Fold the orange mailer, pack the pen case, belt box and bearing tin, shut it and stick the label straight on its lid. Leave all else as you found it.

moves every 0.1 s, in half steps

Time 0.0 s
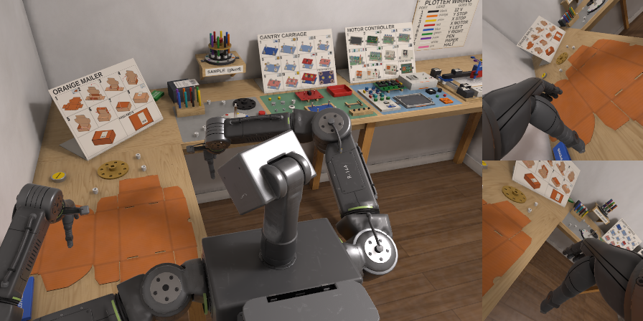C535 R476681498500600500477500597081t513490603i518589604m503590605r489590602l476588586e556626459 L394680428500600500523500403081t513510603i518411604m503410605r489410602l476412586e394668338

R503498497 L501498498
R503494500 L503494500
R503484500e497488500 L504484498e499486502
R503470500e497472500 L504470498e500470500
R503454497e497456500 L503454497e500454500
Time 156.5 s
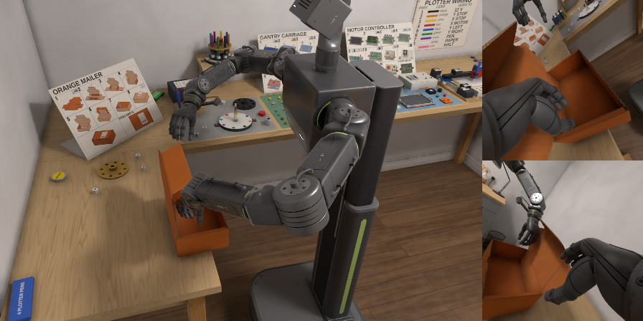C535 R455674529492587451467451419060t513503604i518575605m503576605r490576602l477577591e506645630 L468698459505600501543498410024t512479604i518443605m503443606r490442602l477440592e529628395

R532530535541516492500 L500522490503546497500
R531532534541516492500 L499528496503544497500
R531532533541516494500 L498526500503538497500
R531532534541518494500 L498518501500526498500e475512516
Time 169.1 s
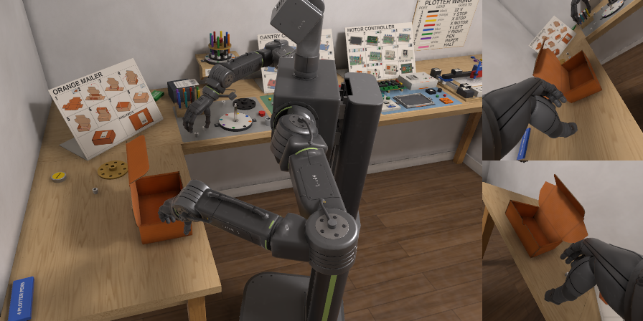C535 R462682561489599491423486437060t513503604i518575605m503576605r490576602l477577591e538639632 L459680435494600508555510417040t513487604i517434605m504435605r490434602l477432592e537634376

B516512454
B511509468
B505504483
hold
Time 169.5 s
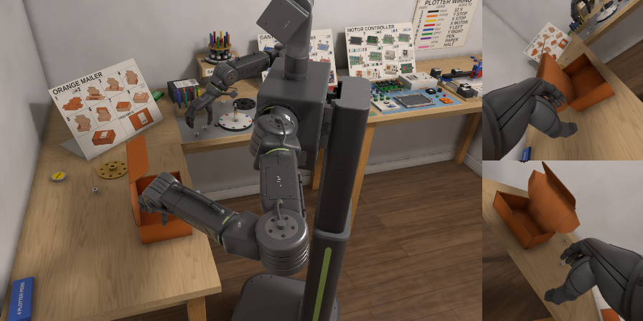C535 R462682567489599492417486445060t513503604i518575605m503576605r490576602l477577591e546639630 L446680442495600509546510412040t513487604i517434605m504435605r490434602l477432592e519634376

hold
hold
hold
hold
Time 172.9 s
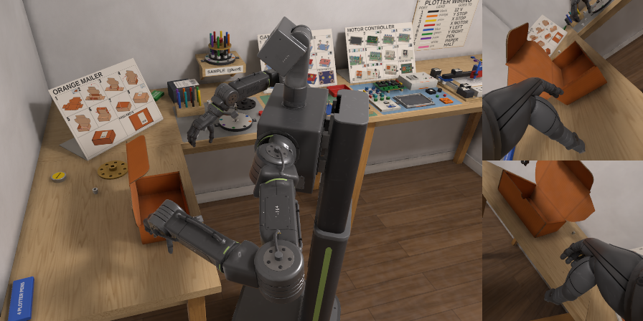C535 R463703568488599492418486445060t513503604i518575605m503576605r490576602l477577591e546660630 L447700443495600508546510412081t513511603i519413605m505411605r492466558l482468552e519654376

R520500516 L505502485500488500500t500494502
R540500538 L506508464500472500500t500486503i500504501m500505500r500500498l500500498
R556500554500502500500 L508512449500458500500t500498501i501499500m500503500
R564500561 L509512442500454500500t500494501i501498499m500503500
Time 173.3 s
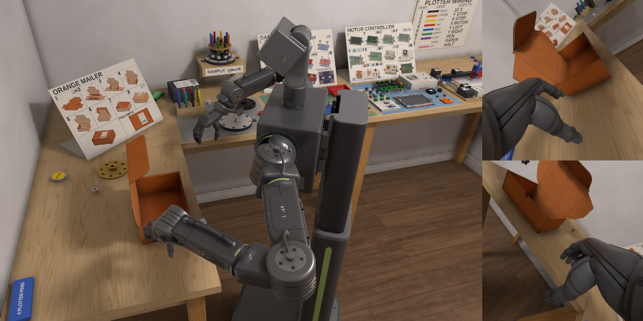C535 R469703574488599492417486446060t513503604i518575605m503576605r490576602l477577591e553654630 L448701437494600508560510421074t513502605i520418607m505414605r492467555l482467550e525655376

R550500546 L504512441500452498500t500505499i501494498e557504507
R527500526 L499514443500452498500t500499500i500498499m500502500e547508509
L487516446498452499500t500504499m500501500
L477516448498454500500
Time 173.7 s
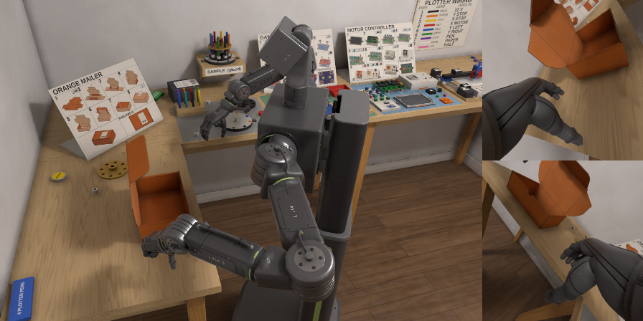C535 R474703579488599492417486446060t513503604i518575605m503576605r490576602l477577591e561646630 L447704427493600506580509441076t513504605i520415605m505416605r492467555l482467550e533656377

L460514452498454500500
L442514456500454500500
L417512462500452500500e432504492
L396514467500452498500e404504492
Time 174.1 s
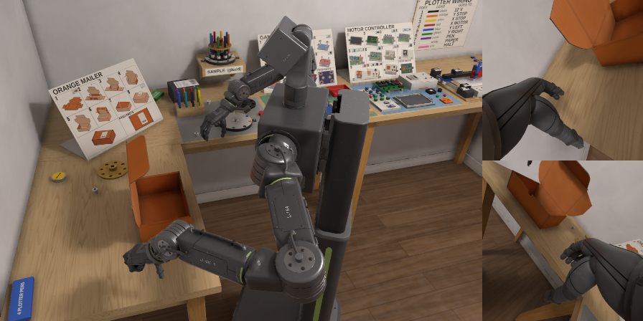C535 R474703579488599492417486446060t513503604i518575605m503576605r490576602l477577591e561646630 L436707419493600504593508465078t512506605i520415605m505416605r492467555l482467550e529656377

L379512474498454500500
L369512478498458500500
L367510485498462500500
L365510487498464500500
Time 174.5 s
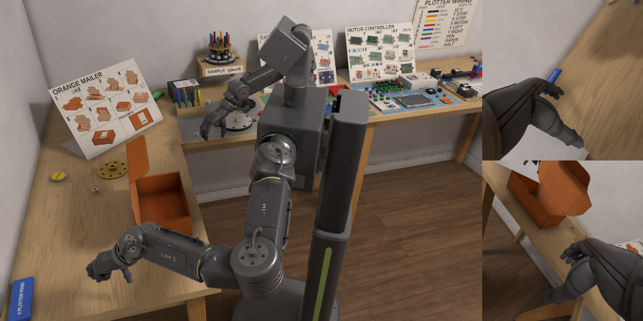C535 R474703578488599492417486446060t513503604i518575605m503576605r490576602l477577591e561645630 L414709415493600502599507489078t512506605i520415605m505416605r492467555l482467550e508653376

L364508491498466500500
L363508494498466500500
L364506498498468500500
L364506498499468502500
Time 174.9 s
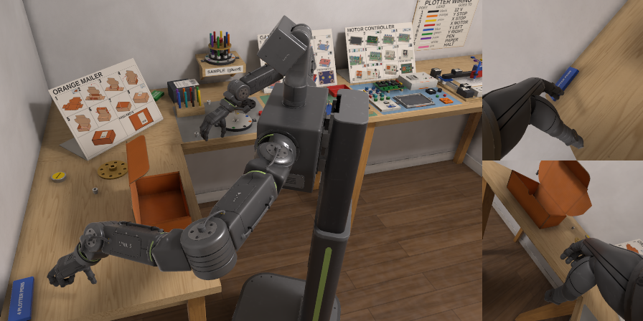C535 R474703579488599492417486446060t513503604i518575605m503576605r490576602l477577591e561645630 L390711414494600500599506509078t512506605i520415605m505416605r492467555l482467550e484646383

L364506498499470502500e376482583
L364508498499470502500e377492597
L363508496498470500500e381500615
L366506497498470500500
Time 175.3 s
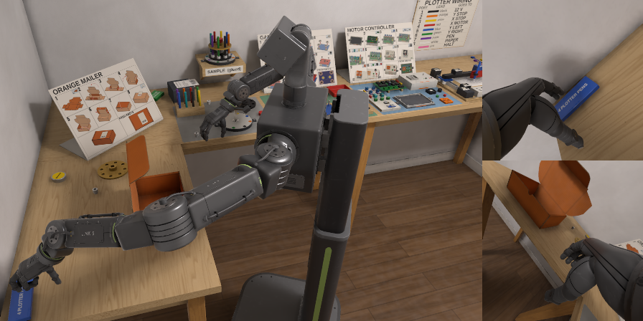C535 R474703579488599492417486446060t513503604i518575605m503576605r490576602l477577591e561645630 L367713413494600499596506526078t512506605i520415605m505416605r492467555l482467550e464644399

L402502501499478502500
L446500505499488502500
hold
hold
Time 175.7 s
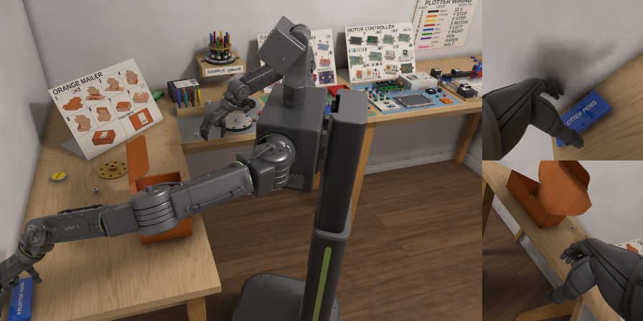C535 R474703579488599492417486446060t513503604i518575605m503576605r490576602l477577591e561645629 L357713413494600498594506533078t512506605i520415605m505416605r492467555l482467550e453648412

hold
hold
hold
R500500502
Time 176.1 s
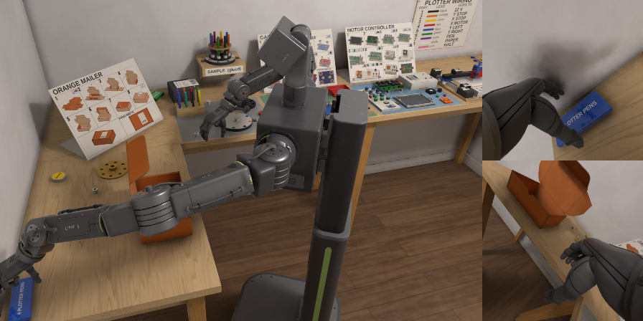C535 R474703579489599492417486446060t513503604i518575605m503576605r490576602l477577591e561645629 L357713413494600498594507533078t512506605i520415605m505416605r492467555l482467550e453648412

L500498502
R502500501
hold
L502498501
hold
R502500500
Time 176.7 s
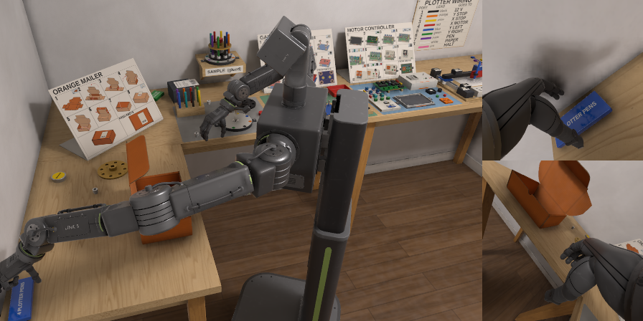C535 R474703579489599492417486446060t513503604i518575605m503576605r490576602l477577591e561645629 L356713413494600498594507533078t512506605i520415605m505416605r492467555l482467550e453648413

L504506499
L501526496
L501546494
L499556494
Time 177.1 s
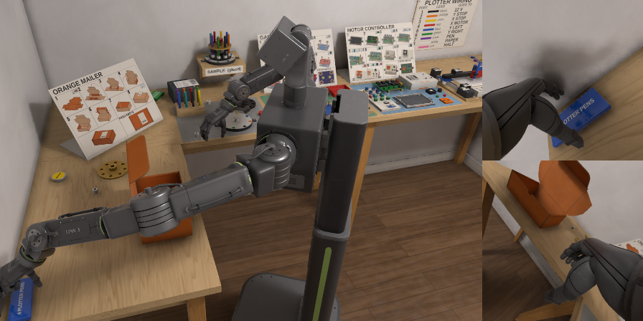C535 R474703579488599492417486446060t513503604i518575605m503576605r490576602l477577591e561645629 L356718413494600498594507533078t512506605i520415605m505417605r492467555l482467550e452650414

L501550494m500499500
L501540496
L500528498m500497499
L500516498
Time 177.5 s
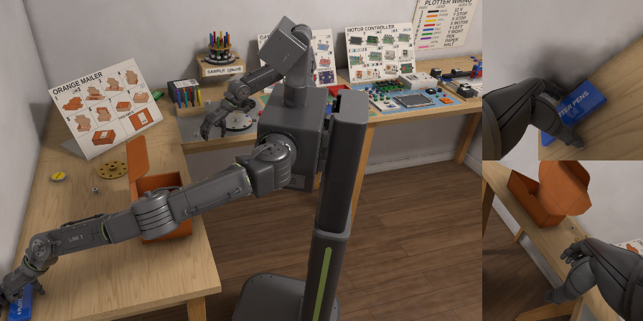C535 R474703579488599492417486446060t513503604i518575605m503576605r490576602l477577591e561645630 L356724412493600498594507533077t512506605i520415605m505418606r492467555l482467550e451655416

Lm500496499
Lm500495499
hold
Lm500495499
Lt500496500i500505500m500503500
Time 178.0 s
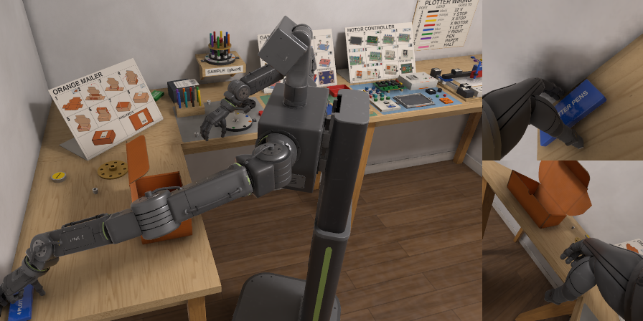C535 R474703579488599492417486446060t513503604i518575605m503576605r490576602l477577591e561646630 L356725412492600497594508533077t512506605i520415605m505418606r492467555l482467550e451656417

Lt500495500m500504500
Li500505500m500504500
Lt500496500i500504500m500504500
Lt500496500i500505500m500504500
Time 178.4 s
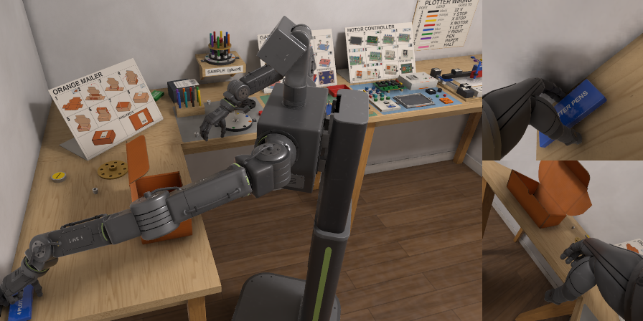C535 R474703579488599492417486446060t513503604i518575605m503576605r490576602l477577591e561646630 L356725412493600497594508533066t512501605i520421605m505424606r492467555l482467550e451656417

Lt500496500m500505500
Lt500496500i500504500m500505500
Lt500496500i500505500m500505500
Lt500496500m500505500
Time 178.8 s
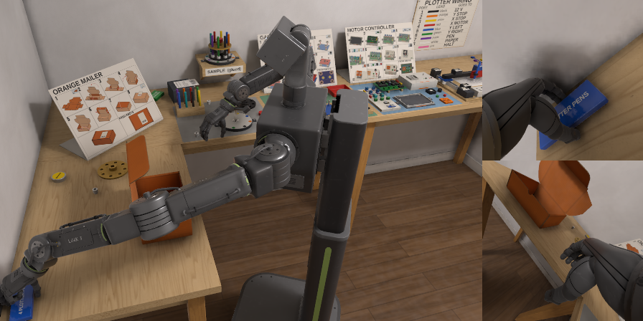C535 R474703579489599492417486446060t513503604i518575605m503576605r490576602l477577591e561645629 L356725412494600498594507533056t512496605i520427605m505429606r492467555l482467550e451656417

Lt500496500i500505500m500505500
Lt500496500i500505500m500506499
Lt500501500i500505500m500501499
Li500505500
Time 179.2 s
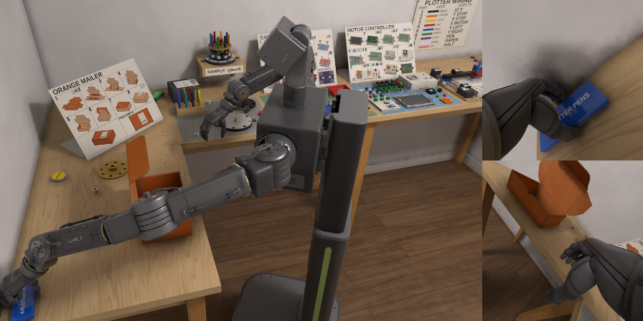C535 R474703579489599492417486446060t513503604i518575605m503576605r490576602l477577591e561645629 L356725412494600498594507533050t513495605i520432605m505433606r492467555l482467550e451656417

Lt500495500i500501500m500503499
Lt501487499i500502499m500506499r500499498l500499498
Lt501483499i500504499m500507499r500500497l501500498
L504492499
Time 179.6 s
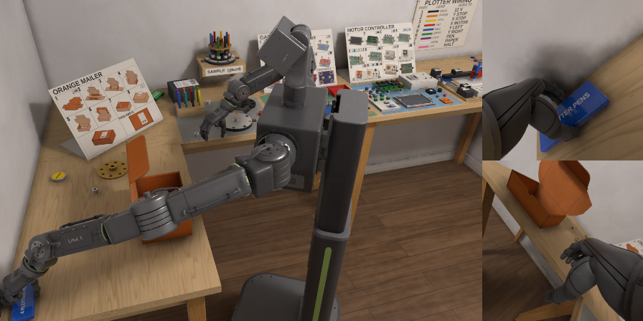C535 R474703579489599492417486446060t513503604i518575605m503576605r490576602l477577591e561645629 L356725412494600498594507533048t513493604i520432605m505433605r492466554l482467548e451656417

L504474499i499507500m500509499r500500498l501500498
L510454500500502500500r500500498
L525436502500506500500m500509498r500500498l500500498e524448455
L552432502500510500500
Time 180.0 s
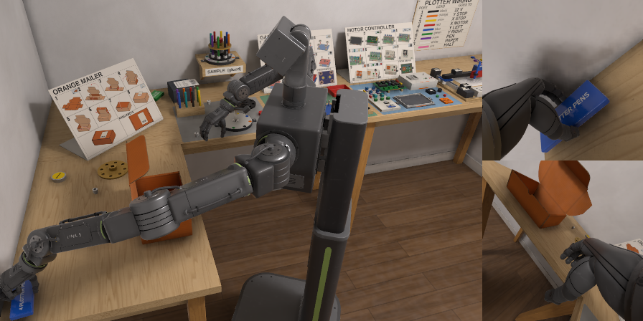C535 R474703579489599492417486446060t513503604i518575605m503576605r490576602l477577591e561645629 L357719412494600498594507532048t513493605i520433606m505433606r492466551l483467546e453651413

L585448502500518500500t500485499r500500498l500500498
L612470504500524500500
L627484507502528500500
L631488508502528500500i500506499r500499498l500499499
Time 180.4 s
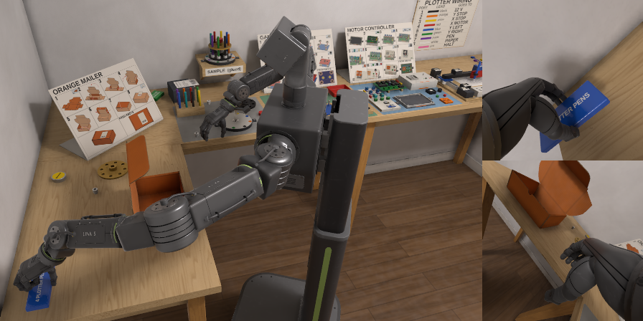C535 R474703579489599492417486446060t513503604i518575605m503576605r490576602l477577591e561645629 L373713413493600498598508521048t513493605i520433606m505434605r492467550l482467545e467644396

L631488508502530500500
L631490508502530500500
L631490508502530500500
L631490508502530500500r500499499l500499499
